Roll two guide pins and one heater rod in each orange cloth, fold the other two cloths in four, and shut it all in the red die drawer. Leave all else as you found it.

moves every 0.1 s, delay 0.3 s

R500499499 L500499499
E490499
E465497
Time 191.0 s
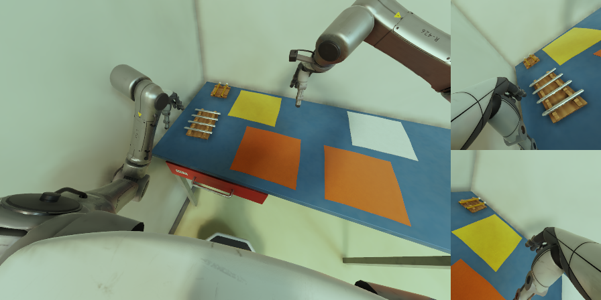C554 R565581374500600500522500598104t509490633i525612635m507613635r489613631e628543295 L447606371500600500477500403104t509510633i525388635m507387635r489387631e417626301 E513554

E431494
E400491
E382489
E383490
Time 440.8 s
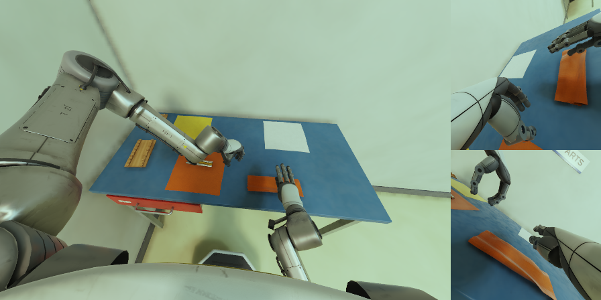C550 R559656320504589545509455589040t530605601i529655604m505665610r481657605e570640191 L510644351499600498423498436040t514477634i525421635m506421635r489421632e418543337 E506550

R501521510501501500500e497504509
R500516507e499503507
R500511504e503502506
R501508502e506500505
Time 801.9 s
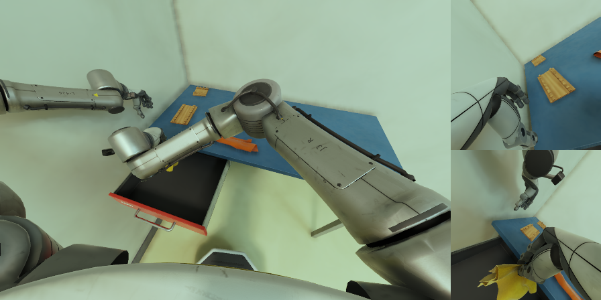C550 R432620350499599516492484598000t517541635i525554635m506554636r488552631e522551320 L402614407502600507490507401059t512487634i525412635m507412635r488411631e369533301 E506550

Rt502520492
Rt502520492
Rt502521492
Rt502521492
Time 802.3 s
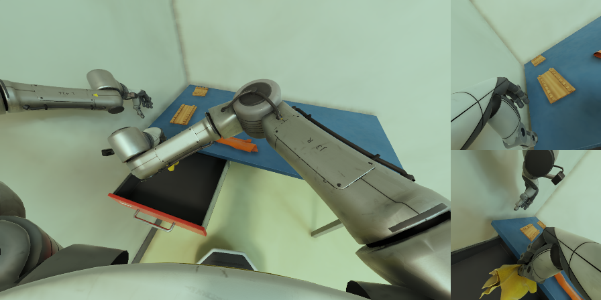C550 R431620349499599516492484598000t517541635i525554636m507554636r488552631e521551320 L401614407501600507490507401059t512487634i525412635m507412635r488411631e368533300 E506550

Rt502521493
Rt502521493
Rt502521492
Rt502520492
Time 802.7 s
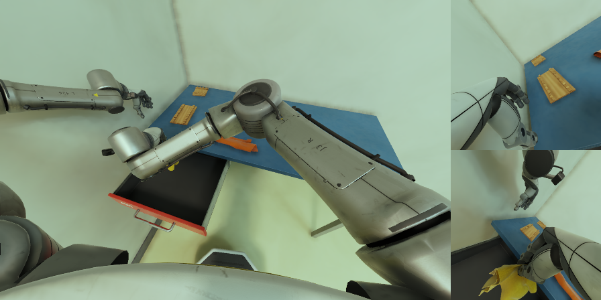C550 R431620349499599516492484598000t517541635i525554635m506554636r488552631e521551320 L401614407501600507490507401059t512487634i525412635m507412635r488411631e368533300 E506550

Rt502520492
Rt502520492
Rt502521492
Rt502521493
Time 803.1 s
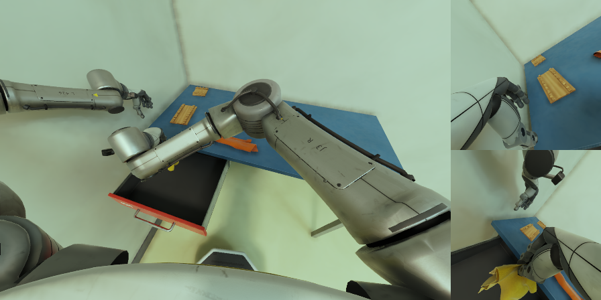C550 R431620349499599516492484598000t517541635i525554636m507554636r488552631e521551320 L401614407501600507490507401059t512487634i525412635m507412635r488411631e368533301 E506550

Rt502521493
R500499497501498500500t502521492
R497502492502492501500t502520492
R494504487503487501500t502520492
R494505485503484501500t502520492
R493505486503484502500t502520492
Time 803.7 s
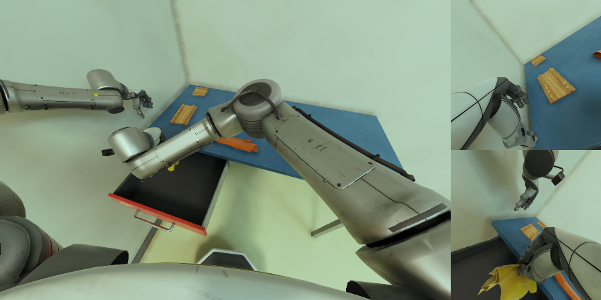C550 R431620349499599516491484598000t517541635i525554636m507554636r488552631e521551320 L401614407501600507490507401059t512487634i525412635m507412635r488411631e368533301 E506550

R492506487503484502500t502521493e505502502
R491507488503484502500t502521493
R491507489503484502500t502521493
R491507490502484502500t502520492
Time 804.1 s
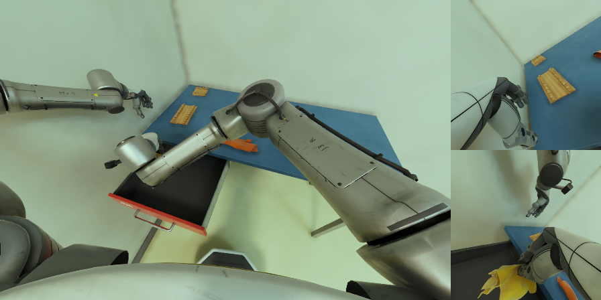C550 R428622344494598520471479593000t517541635i525554635m506554636r488552631e524552321 L401614407501600507490507401059t512487634i525412635m507412635r488411631e368533301 E506550

R491507490502484502500t502520492e509516502
R490507491503484502500t502520492e510521501
R489508493503484503500t502520492e507520500
R488508494502484504500t502520492e505519499
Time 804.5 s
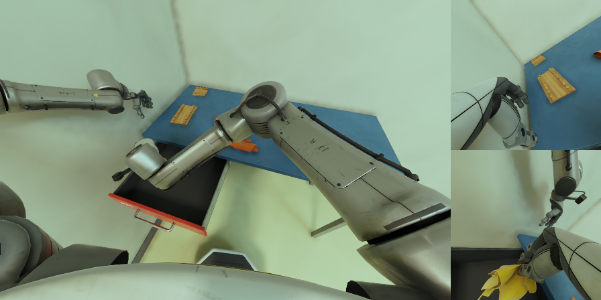C550 R423626340487597522450475583000t517541635i525554636m506554636r488552631e526553322 L401614407501600507490507401059t512487634i525412635m507412635r488411631e368533301 E506550

R488510493502484504500t502520493e506525498
R487510494502484504500t502520493e506528497
R486510495502484504500t502520493e503525496
R486510496502485504500t502520493
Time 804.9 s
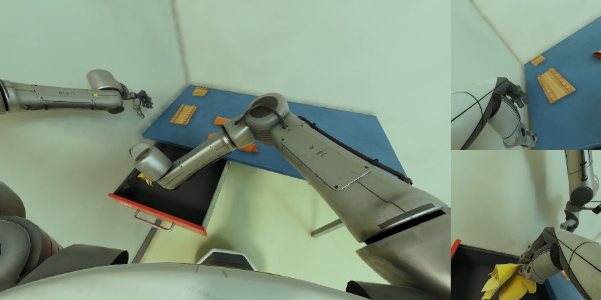C550 R417629337478595521433470568000t517541635i525554635m506554636r488552631e530561322 L401614407501600507490507401059t512487634i525412635m507412635r488411631e368533301 E506550

R486510496502485504500t502520493
R487511497502484503500t502520493
R488511499502486503500t502520492e497524491
R489511501502489503500t502520492e496528489
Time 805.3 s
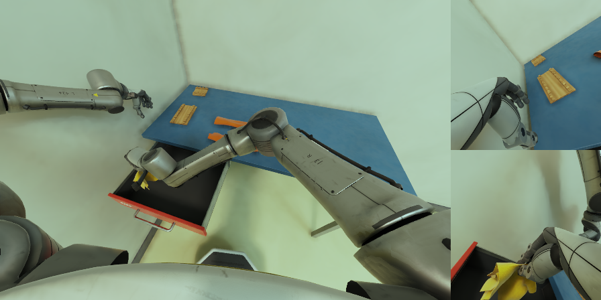C550 R411634335469593518421464550000t517541635i525554635m506554636r488552631e531570321 L401614407501600507490507401059t512487634i525412635m507412635r488411631e368533300 E506550

R489511501501493503500t502520492
R489511500t502520493
R490511501500499502500t502520493
R492509500500498501500t502520493
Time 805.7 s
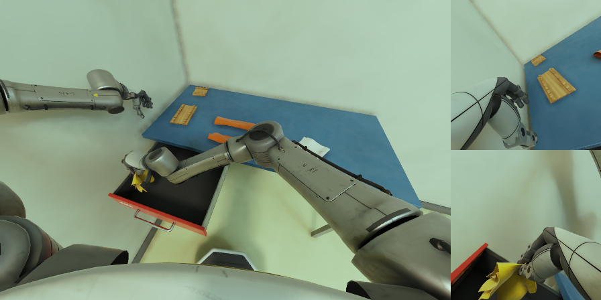C550 R405639334463592514414460531000t517541635i525554635m506554636r488552631e530579318 L401614407501600507490507401059t512487634i525412635m507412635r488411631e368533300 E506550

R496505500t502520493
Rt502520493
Rt502520492
Rt502520492
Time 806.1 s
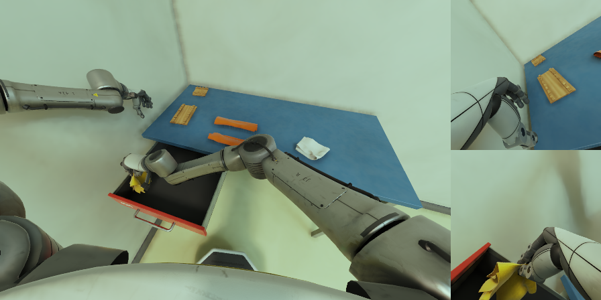C550 R400644335460591512413458528000t517541635i525554635m506554636r488552631e527586313 L401614407501600507490507401059t512487634i525412635m507412635r488411631e368533301 E506550

Rt502520492
Rt502520493
R501498499t502520493
Rt502520493
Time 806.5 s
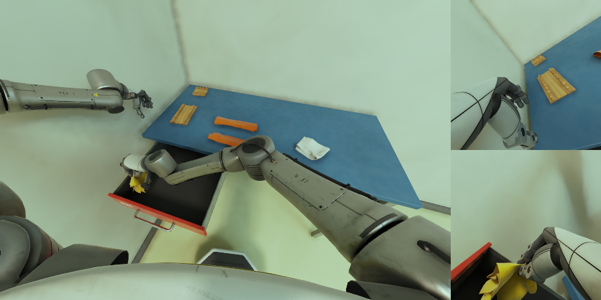C550 R399645335460591512413458527000t517541635i525554635m506554636r488552631e526586313 L401614407501600507490507401059t512487634i525412635m507412635r488411631e368533300 E506550

Rt502520493
Rt502520493
Rt502520492
Rt502520492
Rt502520492
Rt502520493
Rt502520493
Rt502520493
Rt502520493
Rt502520493
R502502499501500501500t502520493
R502507499t502520492
R503509499t502520492
R504509497500500501500t502520492
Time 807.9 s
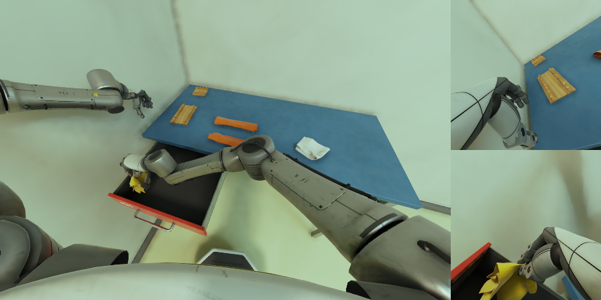C550 R399644335460591512413458528000t517541635i525554635m506554636r488552631e526586313 L401614407501600507490507401059t512487634i525412635m507412635r488411631e368533301 E506550

R506509497500500502500t502520493
R508508497t502520493
R510506496501500501500t502520493
R511505495t502520493
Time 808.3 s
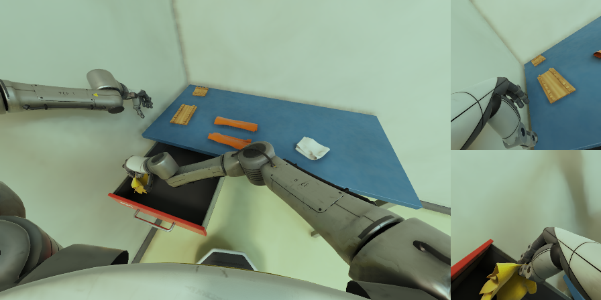C550 R400648335459590513414457527000t517541635i525554635m506554636r488552631e527591311 L401614407501600507490507401059t512487634i525412635m507412635r488411631e368533300 E506550

R512506495500500501500t502520493
R512506496t502520492
R512506495t502520492
R511505495t502520492
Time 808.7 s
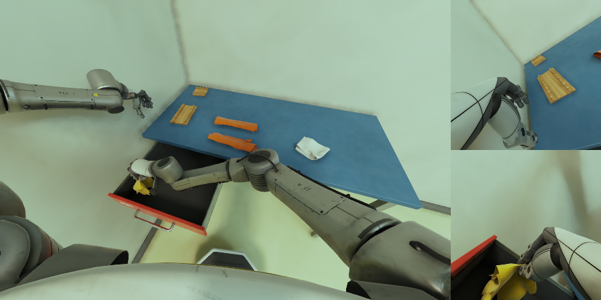C550 R404652334457589514415455527000t517541635i525554635m506554636r488552631e531597309 L401614407501600507490507401059t512487634i525412635m507412635r488411631e368533300 E506550

R511505495t502520493
R511504495t502520493
R511505495t502520493
R512505496t502520493
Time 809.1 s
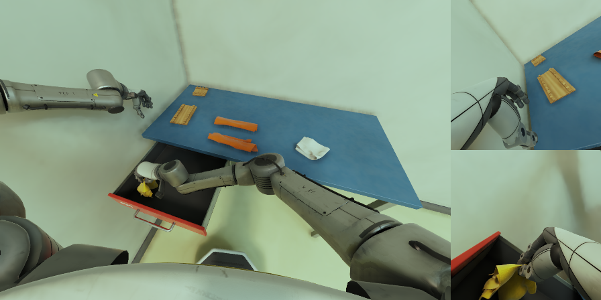C550 R408655332457589513415455527000t517541635i525554635m506554636r488552631e536601308 L401614407501600507490507401059t512487634i525412635m507412635r488411631e368533301 E506550

R512505496t502520493
R511505495t502520492
R511506496500500499500t502520492
R510505496t502520492
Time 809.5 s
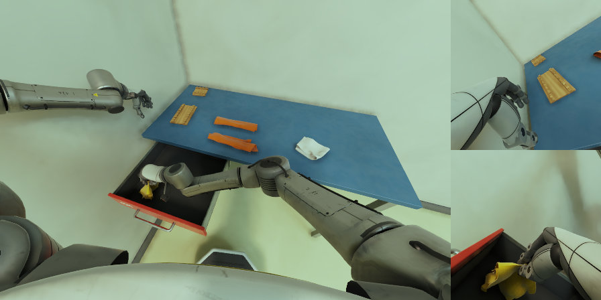C550 R413657331457589513415455527000t517541635i525554635m506554636r488552631e541603308 L401614407501600507490507401059t512487634i525412635m507412635r488411631e368533301 E506550

R510505496500500499500t502520493e505498502
R511506496499500498500t502520493e505498502
R511506496t502520493e505500501
R510506495t502520493e505501500
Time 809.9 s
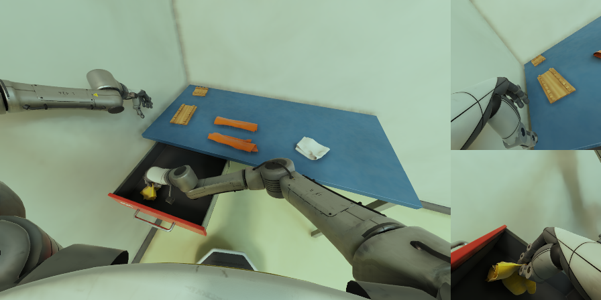C550 R417660329458590513415455527000t517541635i525554635m506554636r488552631e545605308 L401614407501600507490507401059t512487634i525412635m507412635r488411631e368533301 E506550

R508504497500500499500t502520493e503501500
Rt502520492
Rt502520492
Rt502520492
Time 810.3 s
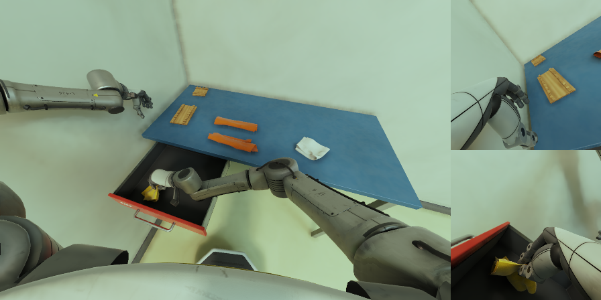C550 R421663328459590513414457528000t517541635i525554635m506554636r488552631e548605308 L401614407501600507490507401059t512487634i525412635m507412635r488411631e368533301 E506550

Rt502520493
R503501498t502520493
R507504496500500499500t502520493
R510506496499500497500t502520493
R511506496499500497500t502520493
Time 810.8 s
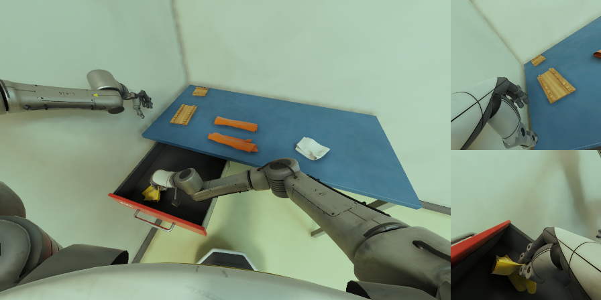C550 R422664328460591513414458528000t517541635i525554635m506554636r488552631e549606308 L401614407501600507490507401059t512487634i525412635m507412635r488411631e368533301 E506550

R511506496499500497500t502520493
R511506496499500497500t502520492
R510505496499500497500t502520492
R510505495499500497500t502520492
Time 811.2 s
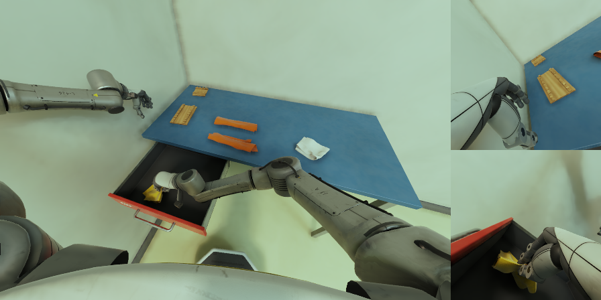C550 R426666327463592512412461528000t517541635i525554636m506554636r488552631e550605309 L401614407501600507490507401059t512487634i525412635m507412635r488411631e368533301 E506550

R510505496499500497500t502520493e501492506
R510505496499499497500t502520493e500490507
R509505496499499496500t502520493
R509505496499500496500t502520493
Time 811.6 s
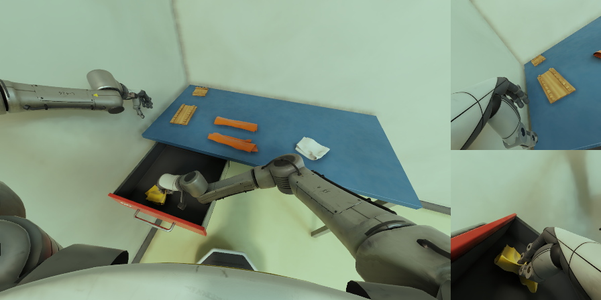C550 R430669325467594510411465529000t517541635i525554635m506554636r488552631e553603310 L401614407501600507490507401059t512487634i525412635m507412635r488411631e368533301 E506550

R510505496499500495500t502520493
R510504497498500495500t502520492
R509503497498500496500t502520492
R509503497499500496500t502520492
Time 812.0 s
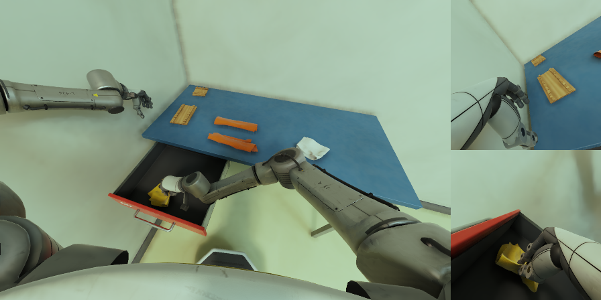C550 R434672324472595509409470529000t517541635i525554635m506554636r488552631e553599313 L401614407501600507490507401059t512487634i525412635m507412635r488411631e368533300 E506550

R509503496499500497500t502520493
R509503496499500497500t502520493
R508503496499500497500t502520493
R508502497499500496500t502520493
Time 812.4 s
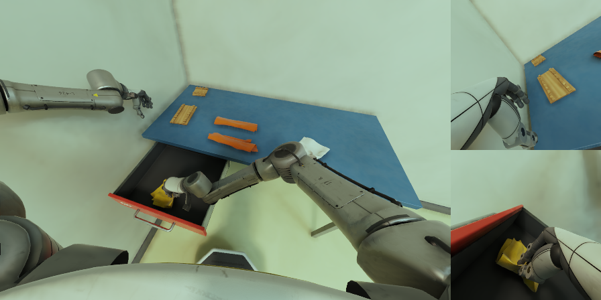C550 R438674323478597507407477530000t517541635i525554635m506554636r488552631e553595316 L401614407501600507490507401059t512487634i525412635m507412635r488411631e368533301 E506550

R506501497t502520493
Rt502520492
Rt502520492
Rt502520492
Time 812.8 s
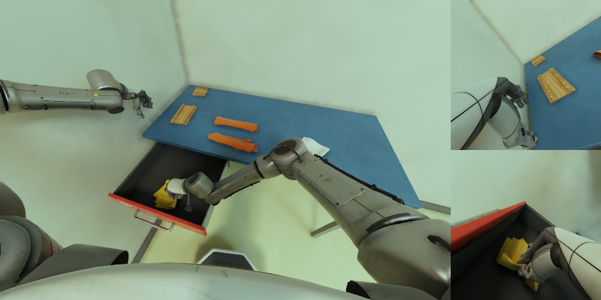C550 R442676322483598505406482530000t517541635i525554635m506554636r488552631e553591317 L401614407501600507490507401059t512487634i525412635m507412635r488411631e368533301 E506550

Rt502520493
R501499499500500499500t502518494i498490496m500495497r500501501
R502499499t501512497i499496498m500498498r500503500
R502498498500500498500t500503499i499503500m500504499r500507500
R503498498499500498500t500499499i499507500m500505499r500507500
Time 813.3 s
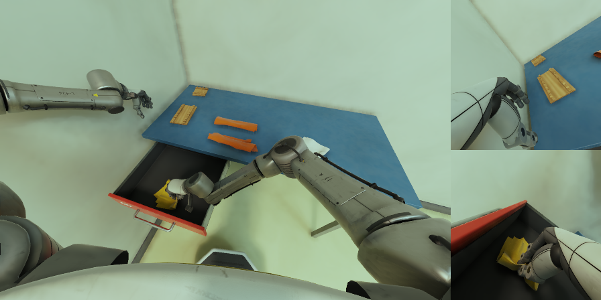C550 R442676322483598505406483530000t517541635i525554635m506554636r488552631e553591318 L401614407501600507490507401059t512487634i525412635m507412635r488411631e368533301 E506550

R503498499499500498500t500500499i499504499
R503499499t500498500i499504500m500504500r500503500
R502498498500500498500t500498500i500503500m500503500r500503500
R503498498500500498500t500497500r500503500
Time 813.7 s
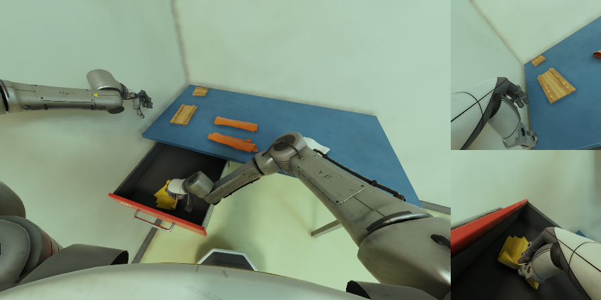C550 R443676321486599504406486530001t517542634i525559636m507558635r488558631e552589319 L401614407501600507490507401059t512487634i525412635m507412635r488411631e368533301 E506550

R502498498499500498500t499496500i500503500m500504500r500505500
R503499499499500498500i500503500
R503498499500500498500t499497500i500503500m500504500r500504500
R503498499500500498500t500498500i500503500
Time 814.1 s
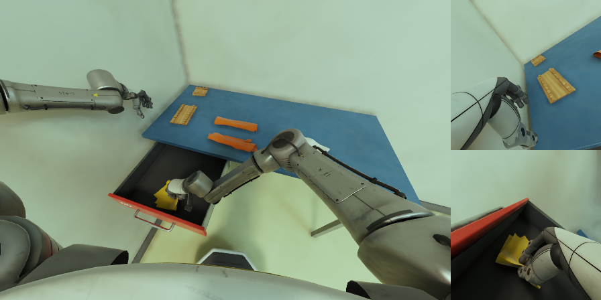C550 R444676321489599504405488530007t517539634i525562635m507562635r488562631e551586320 L401614407501600507490507401059t512487634i525412635m507412635r488411631e368533301 E506550

R502499498499500498500t499497500i500503500m500503500r500503500
R502499498499500498500t499494500i500506500m500506500r500506500
R502498498t499491500i500508500m500508500r500509500
Rt499491500i500509500m500509500r500509500
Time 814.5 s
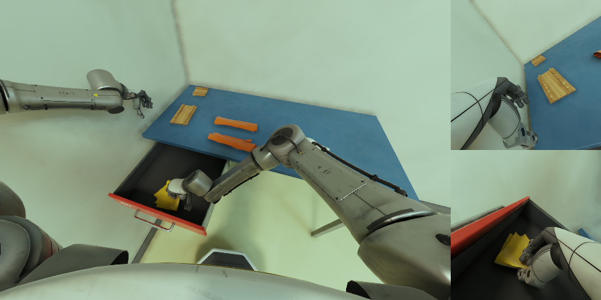C550 R445675321492600503405491530014t516536634i525566635m507566635r488566631e549583321 L401614407501600507490507401059t512487634i525412635m507412635r488411631e368533301 E506550

hold
hold
R501498499t500501500i500499500m500499500r500499500
R501494499t500499500i500501500m500501500r500501500
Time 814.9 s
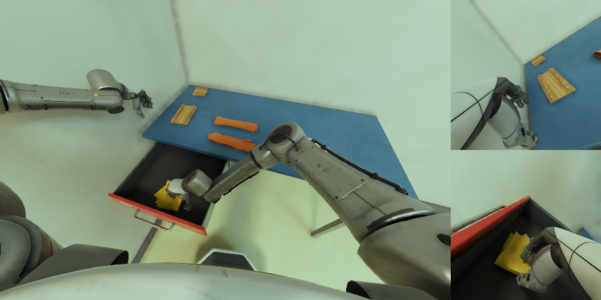C550 R445675320493600502405493530034t514526634i525576635m507576635r488576631e548581321 L401614407501600507490507401059t512487634i525412635m507412635r488411631e368533301 E506550

R502489499t500498500
R503485499i500503500m500502500r500503500
R503483498i500501500r500501500e499482506
R504483498t500499500i500501500m500501500r500501500
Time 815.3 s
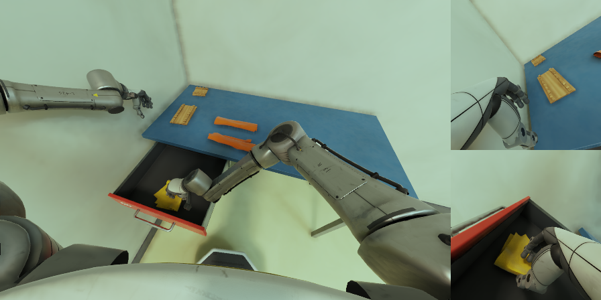C550 R445674320493600502405493530035t514525634i525576635m507577635r488577631e548581322 L401614407501600507490507401059t512487634i525412635m507412635r488411631e368533300 E506550

R506482498500501501500
R509481499
R512480500501501501500
R514479500501502502500
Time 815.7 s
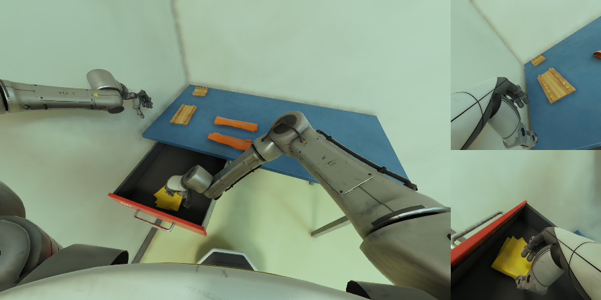C550 R447667320493600502405493531039t514523634i525578635m507578635r488579631e549574324 L401614407501600507490507401059t512487634i525412635m507412635r488411631e368533300 E506550

R515480499
R511487500500501501500
hold
hold
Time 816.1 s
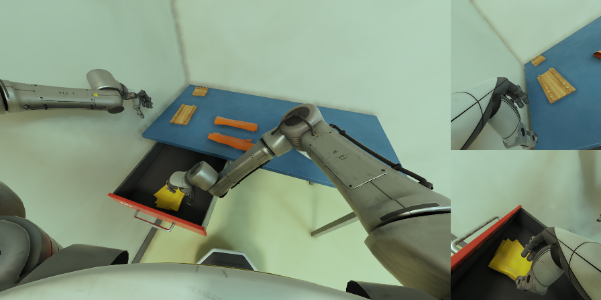C550 R452658320490599503406490533039t514523634i525578635m507578635r488579631e556569326 L401614407501600507490507401059t512487634i525412635m507412635r488411631e368533300 E506550

hold
hold
hold
R501499501500500499500 L511500484499506501500t500499500i500501500r500502500
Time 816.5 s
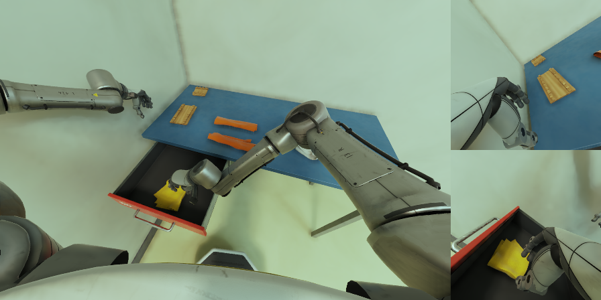C550 R453656321490599503406489533039t514523634i525578635m507578635r488579631e559568326 L401614407501600507490507401059t512487634i525412635m507412635r488411631e368533300 E506550

R500499503500500498500 L520502470498511501500t501491499i499505500m500502500r500504500
R500499503500500497500 L523503463497513501500t500498500i500501500m500501500r500501500
R500500502499499497500t500501500r500499500 L522504463497514501500t501497500i500504500m500504500r500503500
R500501503499499498500i500499500m500499500 L520506465497514501500t500498500i500504500m500505500r500504500
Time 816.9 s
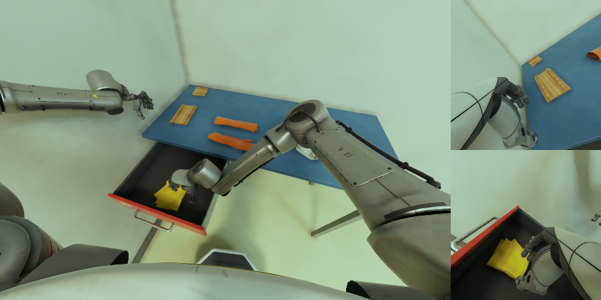C550 R453656321491600503406491534039t514523634i525578635m507578635r488579631e558567326 L404614403501600506484506401058t513486634i525412635m507412635r488412631e367532299 E506550

R500501504499500498500 L519508466496514500500t501496500i500505500r500505500
R500501504499500498500t500504499i500498500 L517508466496514500500i500505500m500505500r500505500
R500501503500500498500t500501500i500499500m500499500r500499500 L515508466497514501500t500497500i500504500m500505500r500505500e499492495
R500501502500499498500 L511509466497515502500t500497500e499491495
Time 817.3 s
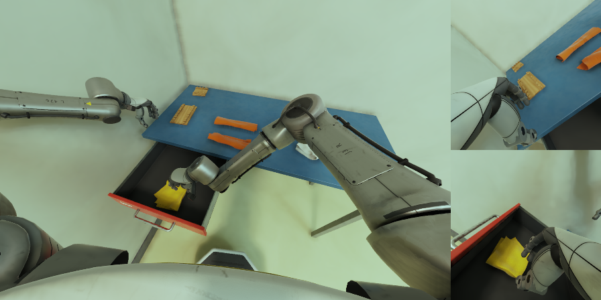C550 R453657323495600502406494533038t514524634i525578635m507578635r488578631e555563327 L412617389500600502465502406048t513481634i525417635m507416635r488416631e364530294 E506550

R500501502499499497500 L510510467497517502500t501490498i499505499r500503500
R500501503499500497500 L510513467497517502500t500501500i500501500
R500502503499500498500 L509515467497517503500t500499500i500502500m500503500r500502500
R500502502499500498500i500499500m500499500 L509515467496517503500t500497500i500502500m500502500
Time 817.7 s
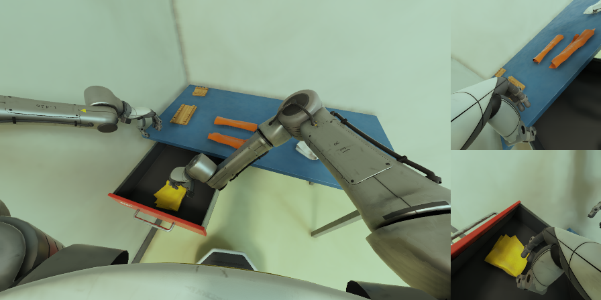C550 R453658325498600500405498532036t514525634i525577635m507577635r488577631e552561327 L417621375498600498446497416039t514477634i525422635m507422635r488422631e362527290 E506550

R501502502500500498500t500501500r500499500 L508516467496517503500t501483497i499509499m500505499r500502500
R501502503500499497500t500505499i500498500 L507517469497517503500t500500501i500501500m500502500
R500503502t500501500i500499500m500499500 L505518470497517503500t500502501i501500500m500503500r500502500
R499502501499500498500t500504500i500498500 L504518472497517502500t499499500i500501500m500502500
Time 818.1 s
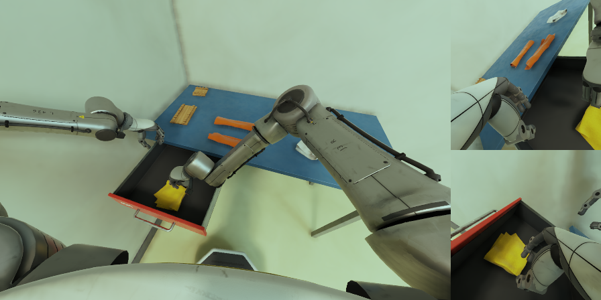C550 R452659326502600499405502532035t514525634i525576635m507576635r488577631e548558327 L421627361493600495427492433032t515473633i525425635m507424635r488424631e362526288 E506550

R500502502499500497500t500499500i500500501r500499500 L502518474497517502500t500501501i500499501m500500501
R500502503t500499500i500500501 L500517477498517503500t500497500i500501500m500501500r500501500
R500503501499499498500i500501500m500499500 L497516478499517503500t500492498i500504499m500503499r500501500
R500503501499499498500i500500499 L495516478499517503500t500501500i500501500m500501500r500501500e504503508
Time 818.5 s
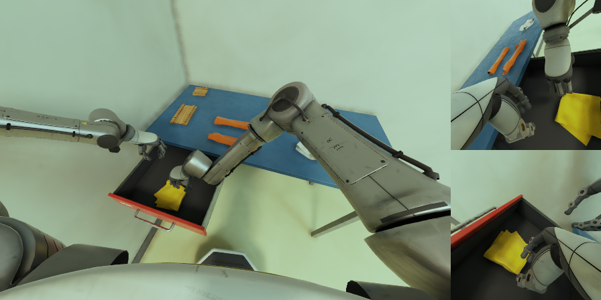C550 R452661328506600498405507531031t515528634i525574635m507575635r488576631e543554327 L422636348488599494411486456024t516468633i524429635m506427635r488426631e362527289 E506550

R500503502500500498500 L493516478499517503500r500501500
R500504501 L492516480499518503500m500499501
R500504500i500499500 L491516481499518504500r500501500
R501504501t500504500i500498500m500499500 L490516484500517504500m500501500
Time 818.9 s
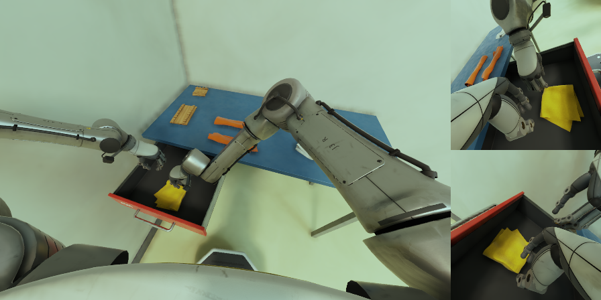C550 R452662329509600497405510530032t515527634i525575635m507575635r488575631e540553326 L420643340483598496404482477021t516466633i525430635m506429635r488427631e363528290 E506550

R501504501t500501500i500500501m500500501 L490516486500517503500t500499500i500501500r500501500
R500505501t500504500i500499500m500499500 L492517489500517503500t500496499i500502499
R500506501t500499500i500501500m499500500r500499500 L494518492499516503500t500499500i500501500
R501506501m500500499 L496519496499512502500
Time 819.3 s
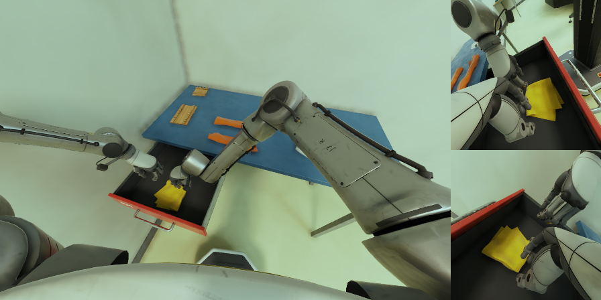C550 R452665330510599497405510531030t515528634i525574635m507574635r488575631e539554326 L415651333478597501403478503026t515470634i524429635m507428635r489428631e363531292 E506550

R501506500 L497519498500509501500
R501506500 L498520499500507501500e507512513
R500506500m500501500e492503498 L498521499500505501500e508513514
R500507501i500499500m500500501e492503498 L498522499500504500500e507515514
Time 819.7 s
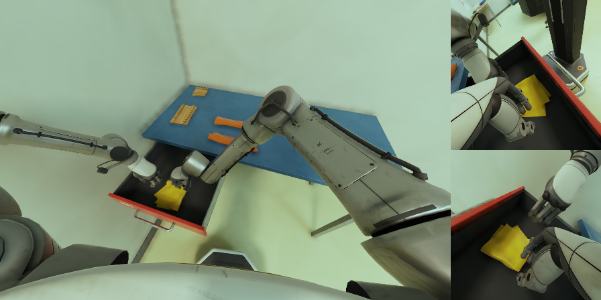C550 R452667330510599497405510531030t515528634i525574635m506574635r488575631e538557325 L412659331476597505406475523023t515469634i525430635m506429635r489428631e364535296 E506550

R500507500e496507498 L499520499501505500500
Re499506499 L501512499
L501503499
L501499499500500500500
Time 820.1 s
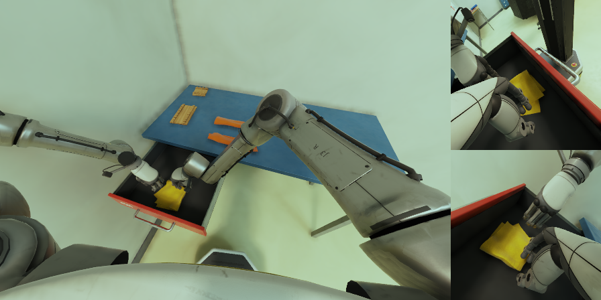C550 R451671331510599497405510530031t515528634i525574635m507575635r488574631e537559325 L411668331476597507408475531024t515469634i525430635m506429635r489429631e367540301 E506550

R501499499
hold
hold
hold
